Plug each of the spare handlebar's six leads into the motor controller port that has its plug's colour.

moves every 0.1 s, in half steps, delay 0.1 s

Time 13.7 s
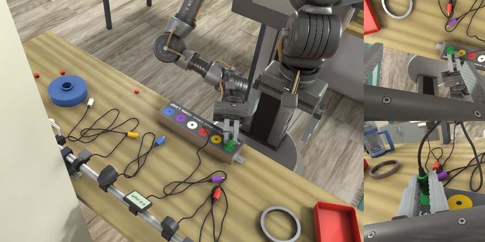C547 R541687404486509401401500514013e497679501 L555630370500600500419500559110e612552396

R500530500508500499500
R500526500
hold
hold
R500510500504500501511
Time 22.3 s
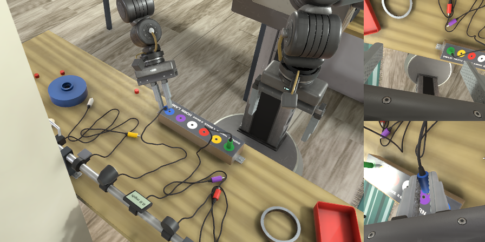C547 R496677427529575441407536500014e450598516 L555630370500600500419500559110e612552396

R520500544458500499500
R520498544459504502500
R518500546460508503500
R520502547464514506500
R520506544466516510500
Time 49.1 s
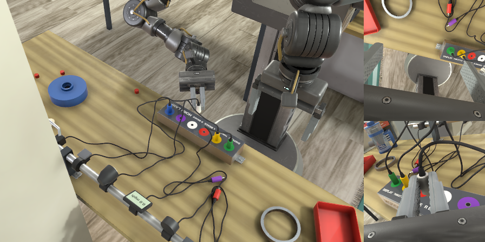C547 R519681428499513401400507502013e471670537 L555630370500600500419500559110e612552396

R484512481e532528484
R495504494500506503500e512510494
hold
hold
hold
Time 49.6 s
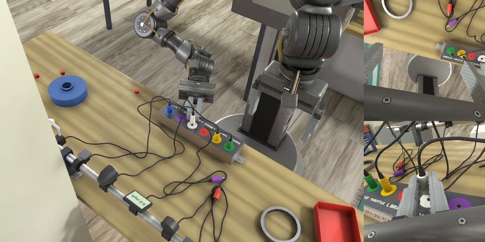C547 R515685424486511402401500514013e478677534 L555630370500600500419500559110e612552396

R501504498
R501508498
R501512498
R500512500
R500514500
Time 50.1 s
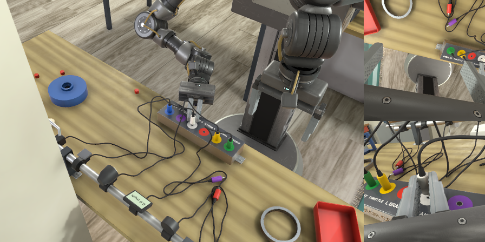C547 R515687424486511402401500514013e479677534 L555630370500600500419500559110e612552396

R500518500
R502524501503500500500
R501526498506500499500
R501524498
hold
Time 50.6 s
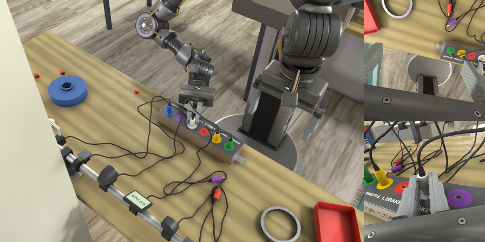C547 R515690424486510402401500514013e480678534 L555630371500600500419500559110e612552396

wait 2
R501510498506498499511
R500504500503498500500
R500502500
R501502498500500500500
hold
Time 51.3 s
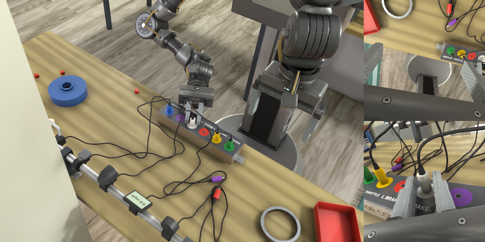C547 R515690424487511401401500514024e479678535 L555630370500600500419500559110e612552396

R502498504 L502498501500500500460
R501492516503498500500 L500500500500500500460
R502486531506496499500 L500500500500500500460
R501480550507494500500 L500500500500500500460
R494474565507492500500 L500500500500500500460
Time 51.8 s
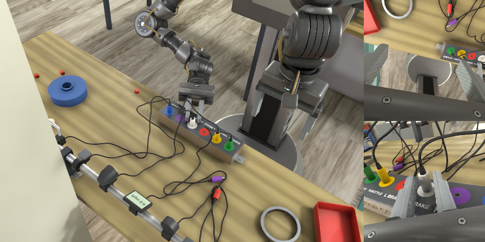C547 R516689427488512401401500512024e478677537 L555630370500600500419500559090e612552396

R479474579506492499500e450450568 L502500501500500500460
R463476584506492499500 L499500502500500500464
R447480583507492500500
R438484578507492500540
R432488576507492500540
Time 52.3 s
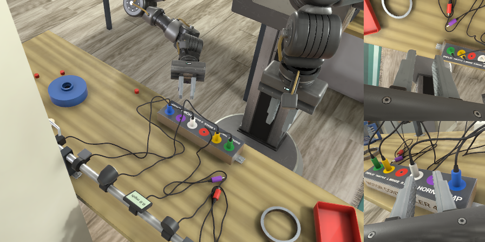C547 R509683446494518402400499506024e466664555 L555630370500600500419500559024e612552396

R431490574507492500540
R430490575507490500540
R432488572506490499540
R436490567507492498536
R445492559508492499500
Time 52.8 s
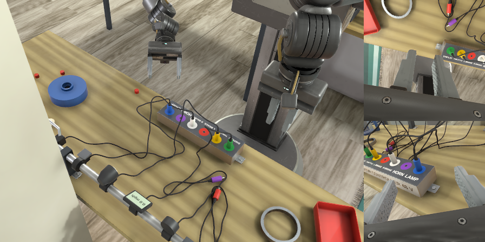C547 R491680466502524403400499498089e457635579 L554630370500600500419500559024e612552396

R456494547507494500500
R469494532504494501500
R484498515
hold
R500500500
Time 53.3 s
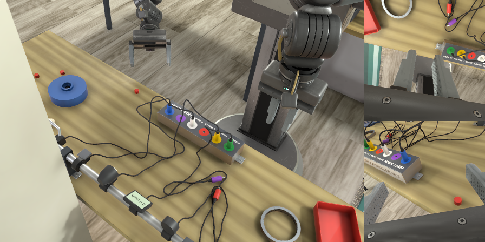C547 R481678476507529405400500493110e458620589 L555630370500600500419500559024e612552396

hold
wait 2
L500500500500504500500
L499502502500510500500
L499504502499516502500
L496506502499522502500
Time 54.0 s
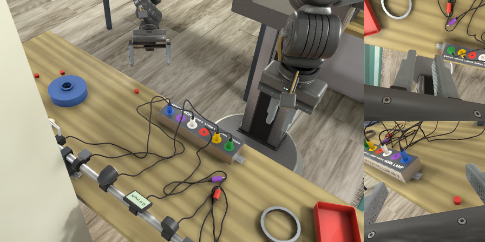C547 R481678476507529405400500493110e458620589 L554630370500600500421500561024e612552396

L495506504499530502500e499508494
L492508504499536502500
L490510503499542502500e499512492
L491512506499548502500e499512492
L490512507498556503500e500514490
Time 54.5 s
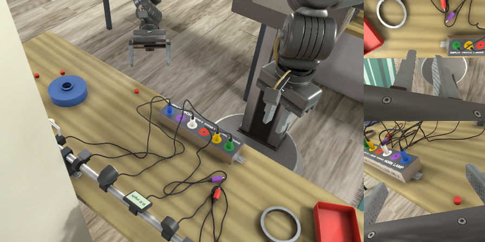C547 R481678476507529405400500493110e458620589 L553632371498600499441500581024e612554395

L487512508496562502500e500512493
L485512507495566504500e499512492
L484514508495570504500e500514490
L484514508495572504500e500516490
L484512508495576504500e500516490
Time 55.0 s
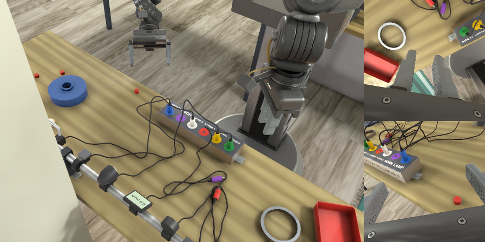C547 R481678476507529405400500493110e458620589 L549636373495600498492502600024e612557393

L483514510493580502500e500518490
L483514510490582503500e500518490
L482512511489586505500e501518488
L480510510489586505500e503516490
L481510509488586503500e501518488
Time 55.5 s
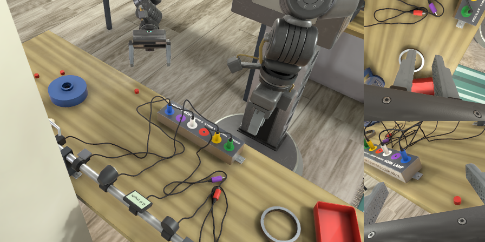C547 R481678476507529405400500493110e458620590 L545639376490599496559509580024e612561390

L481510509488586503500e501520488
L482510511485586504500e503518490
L480508510485584504500e502518491
L481506509485582504500e503520490
L481506509483580503500e503520490
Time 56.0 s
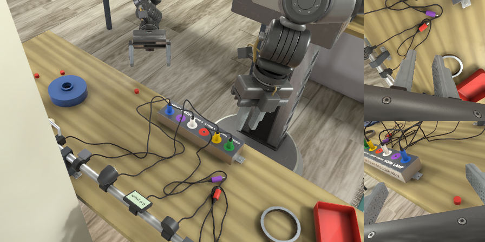C547 R481678476507529405400500493110e458620589 L540642378483598494597518516024e612566388

L484504508482576504500e504516491
L484504508480574503500e504516491
L485502507480570503500e504516491
L485500507483566503500e503516492
L486500505483560503500e503516492
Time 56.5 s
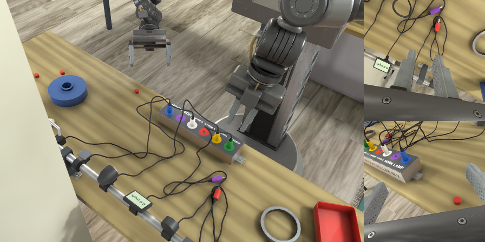C547 R481678476507529404400500493110e458620589 L535643380475597492581516444024e613571385

L488500503483556503500e502514494
L489500505483550503500e502512494
L491500506484546501500e504510495
L492500504486540502500e501510496
L493500502489532502500e504510495
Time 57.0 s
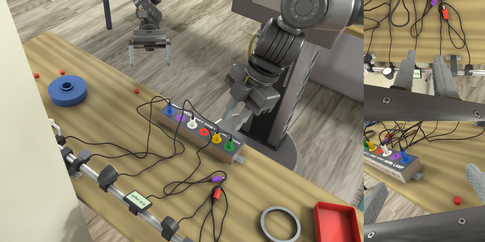C547 R481678476507529405400500493110e458620589 L532643382470595491547506412024e613574384

L494500501492526501500
L496498502493520500500
L497498500494514501500
L497498500497508500500
L500500500
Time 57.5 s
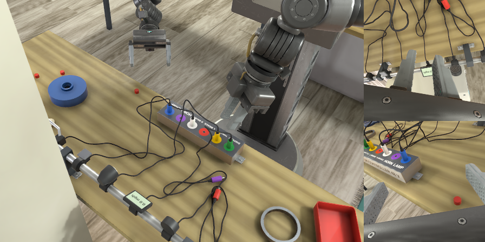C547 R481678476507529405400500493110e458620590 L531642382467594490529500404024e614575383

hold
hold
L500524500501500496500
L500550500503500490500e475510507
L500576500506502482500
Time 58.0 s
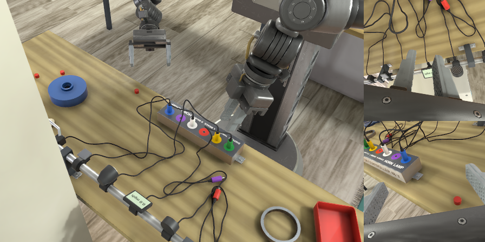C547 R481678477507529404400500493110e458620589 L531646382469595491528500404024e613575383

L500586500507502478500
L502594501507500478500
L502596501505500476500
L503596500505502476500
L502596501507502478500
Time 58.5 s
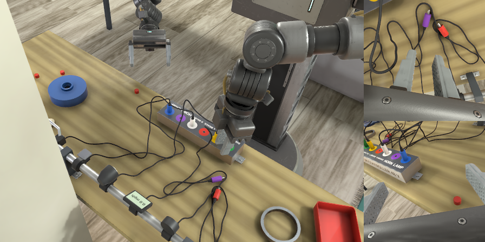C547 R481678476507529405400500493110e458620590 L531669382489599497527500404024e600585387

L500594500507500478500
L500590500505500479500
L502576501504500481500
L502554501503500485500
L500528500502502491500
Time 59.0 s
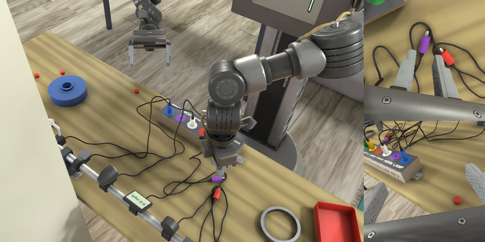C547 R481678476507529405400500493110e458620590 L531692382508600503527500404024e580602398

hold
hold
hold
hold
L498516499500500500496
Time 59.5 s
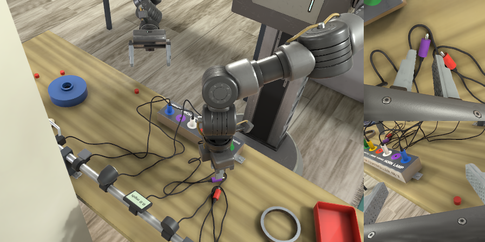C547 R481678476507529405400500493110e458620590 L531693382510599503526500403024e579603400

L496532499
L497542500
L498538499
L501530498
L500520500
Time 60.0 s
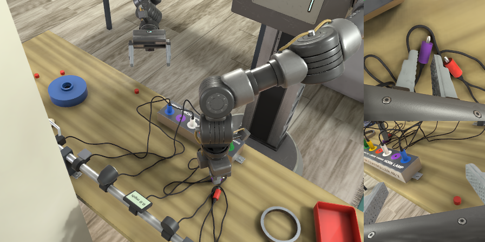C547 R481678476507529405400500493110e458620590 L530701382510599503526500403020e577609402

hold
L500502500
L500500500500500500480
L500502500
hold
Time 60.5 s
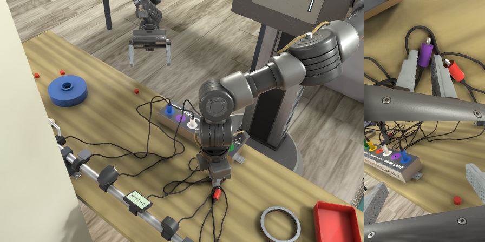C547 R481678476507529405400500493110e458620590 L530703382510599503526500403020e576611402

hold
hold
hold
L500486500498504509500
L500466500499508519500
L501440498502512528500
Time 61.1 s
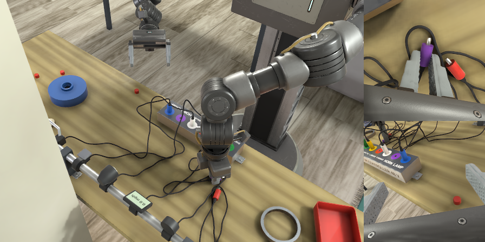C547 R481678477507529404400500493110e458620590 L530701382507600502524500403014e578610400

L501422498504516535500
L500404500502516538500
L499392502503514540500
L498388503503512540500e605450455
L495390506503510540500e596454467
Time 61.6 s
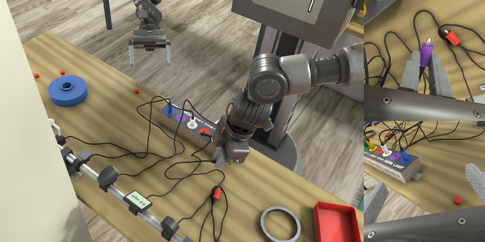C547 R481678476507529404400500493110e458620590 L530676382472596504509507401014e609594380

L490400527503508540500e586472474
L484416553503508540500
L478448578503506540500
L470474595505502541500
L466492604505498541500
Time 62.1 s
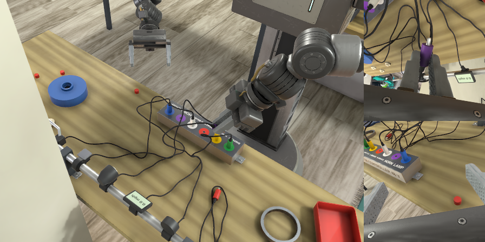C547 R481678477507529404400500493110e458620589 L526658394444582508501511401014e624591376

L466498607502496541500
L469500606500494540500
L468500605500492540500e471568506
L468502605499488539500
L468506601496484536500
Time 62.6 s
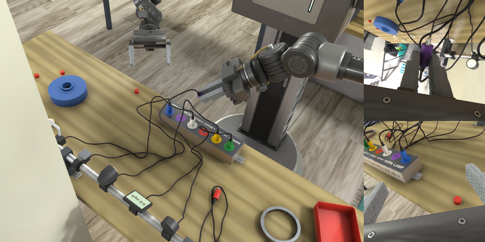C547 R481678476507529405400500493110e458620590 L518657421418558505502512401014e622606375

L478514578495484531500
L485526551495488524500
L490532535496490519500
L491534533495490516500
L493540520494488515500e520658571
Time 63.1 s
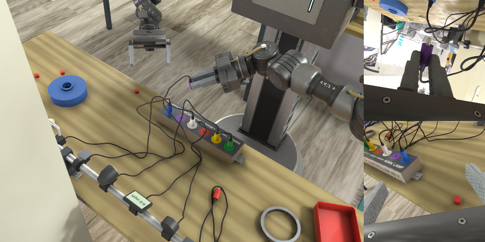C547 R481678476507529405400500493110e458620590 L512664439407537493512510401014e615643385

L494548505494486515500e521644580
L496554495492486514500
L497552490491486516500
L489556482487482518500
L480562470483474523500
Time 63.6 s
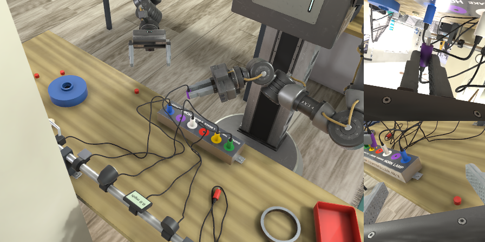C547 R481678476507529405400500493110e458620590 L511677439405525480523507403014e619672404

L474550464482474521500
L476530462483476517500
L483510473487486511500
hold
L500500497497498500500
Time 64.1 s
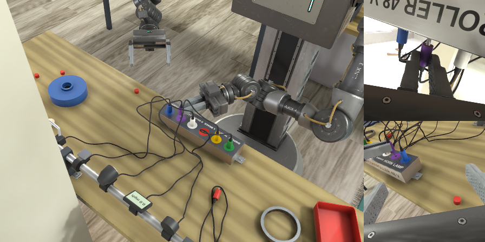C547 R481678476507529405400500493110e458620590 L506684432408510463537500407014e617680416

hold
hold
L498504499
L498508499
L500510500
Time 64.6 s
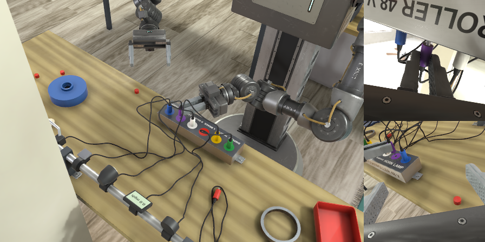C547 R481678476507529405400500493110e458620590 L506685432408510462538499407014e616681417

L500512500
L500514500
L500518500
L500524500502500497500
L498526499505500494500
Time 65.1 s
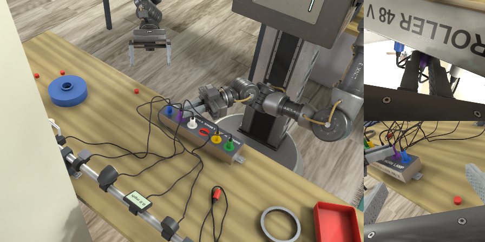C547 R481678477507529404400500493110e458620589 L506688432408509462538499408014e617681418

L500522500
L500518500
hold
hold
L500510500501502496511e498496493
L498504499498502499500e498494493
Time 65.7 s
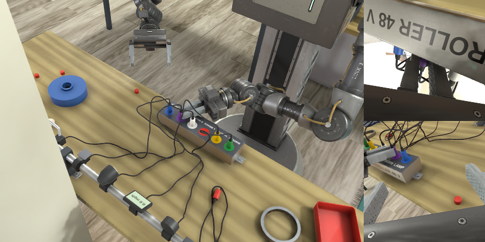C547 R481678477507529404400500493110e458620589 L506689432408510462538500407015e617681417

L498502499500500500500e498496496
L502494501503500500500
L511490505510506500500
L517482507517514500500
L520466507524520501500
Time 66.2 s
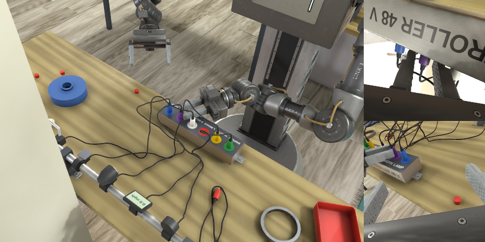C547 R481678477507529404400500493110e458620590 L507688432407511465535504406025e618681416

L518450506527524500500
L512434507530526497500
L506424505531526495500
L504418501530526492500e506378398
L504422495528528488500e502354400
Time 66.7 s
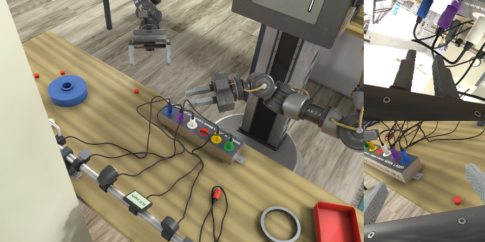C547 R481678476507529404400500493110e458620590 L511671434402520492514529405025e625660392

L507428478527526483500
L512438459525526479500
L519456444522522474500
L522476432521520468500
L524490423519516464500
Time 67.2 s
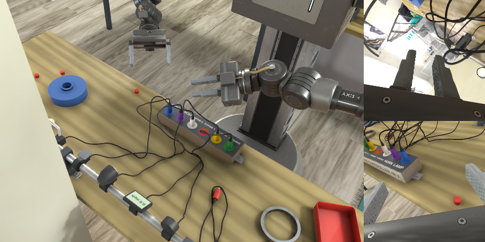C547 R481678476507529404400500493110e458620590 L513658425407534515503546411025e628629377

L524498421516512462500
L524500421511506461500
L522502422508500459500e495420496
L524502423505496459500e486424502
L523500425504494461500
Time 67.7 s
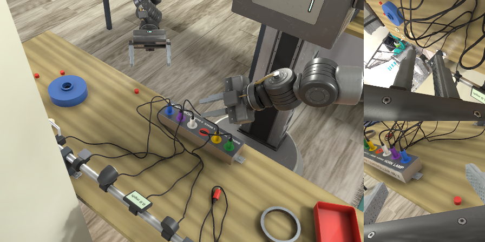C547 R481678476507529405400500493110e458620590 L520657405425560526515554417025e633607373

L523500425504490461500
L522500422501488461500
L524502421500484463500
L522504422500482463500
L523510425500480463500
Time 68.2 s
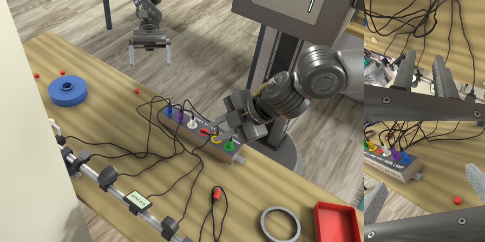C547 R481678476507529405400500493110e458620590 L526658385446582521540547421025e626592375

L522520429499480464500
L519540440500478466500
L513560455500478466500
L507574473499476467500
L504580488498476469500
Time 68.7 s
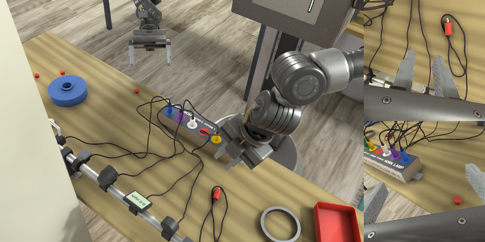C547 R481678476507529405400500493110e458620590 L530667370470594514567531432025e611588381

L501580498498474469500
L502582501500472470500
L500574500500472470500
L501566498498474472500
L500550500498476476500
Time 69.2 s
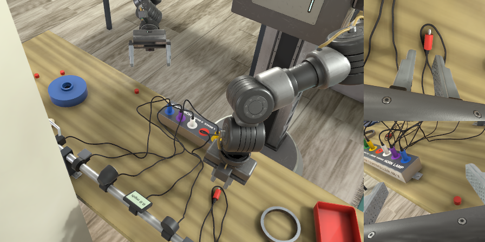C547 R481678476507529405400500493110e458620590 L531687369494599510586510451025e590599391

L500536503499480482500
L499518502500488490500
hold
hold
hold
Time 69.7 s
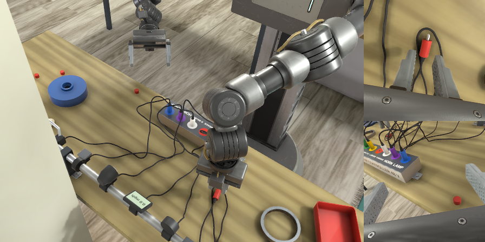C547 R481678477507529405400500493110e458620590 L531693369504599510592500461025e575609403

hold
L503516500
L503532500
L503540500
L500538500
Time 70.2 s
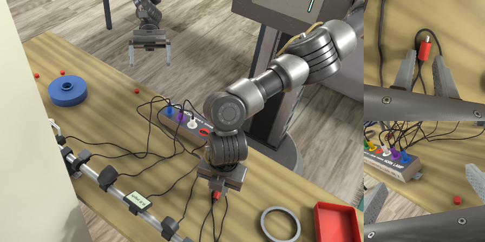C547 R481678476507529405400500493110e458620590 L531698369504599510592500461025e575613404

L500530500
L500520500
L501508498
L500504500
hold
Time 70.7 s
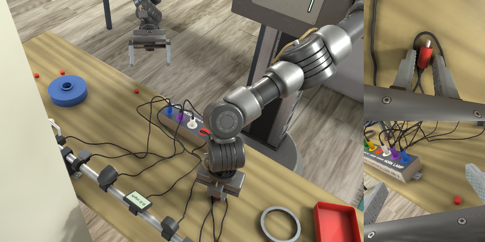C547 R481678476507529405400500493110e458620590 L531703369504599510592500461025e575616405

L500500500500500500475
hold
hold
hold
hold
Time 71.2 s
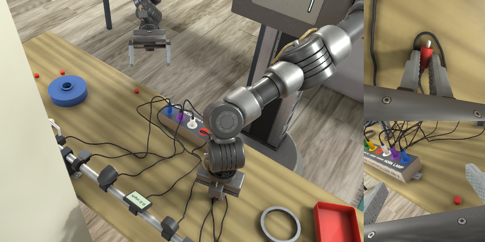C547 R481678476507529405400500493110e458620590 L531703369504599510592500461014e574616405

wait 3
L502490501501508506500
L502476501501516513500
L501456498499522522500
L500440497500526527500
L498428499500528530500
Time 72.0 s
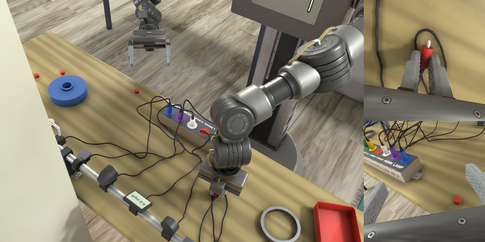C547 R481678476507529404400500493110e458620590 L531699369497600509588507453013e583610396

L499422502500528530500
L498418503500528530500
L499420502500526530500
L500420500502524531500
L500422503501524533500
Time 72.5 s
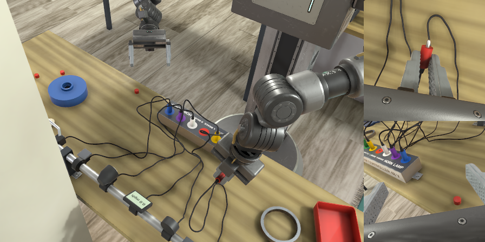C547 R481678477507529404400500493110e458620590 L530677369471595513567530431013e610596380

L501422513500522534500
L500430527500522534500e577484480
L499442546501520536500
L499460562501518536500
L500478572500516537500
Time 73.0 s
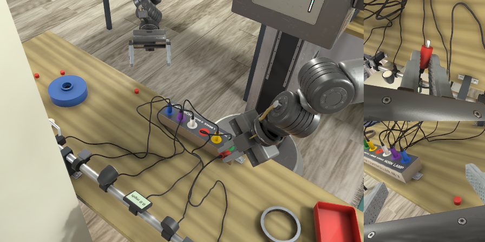C547 R481678476507529404400500493110e458620590 L530660375449584519543544421013e626593375

L499490576499516539500
L496498579499512539500
L498500580499510539500
L498498580496506539500
L499498579493502540500
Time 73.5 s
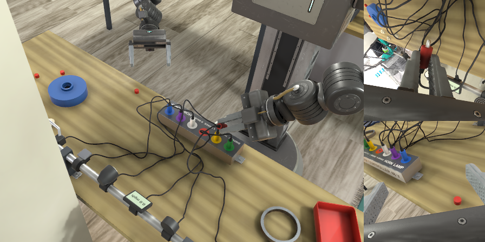C547 R481678476507529405400500493110e458620590 L530657394427563526517553417013e643606372

L499500579492498538500
L499500579489494539500
L498504578486488537500
L499512576482484531500e496598522
L500530567480480527500e490622537
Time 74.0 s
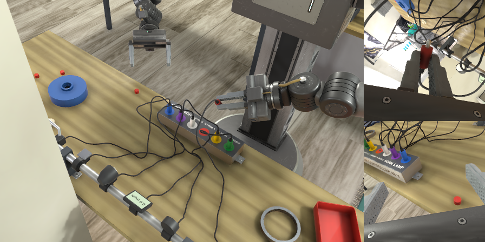C547 R481678476507529405400500493110e458620590 L529657414409538518502548412013e650625374

L500548554477478525500
L499566532474476518500
L499576514472474514500
L495578496472472512500
L491578486468472509500
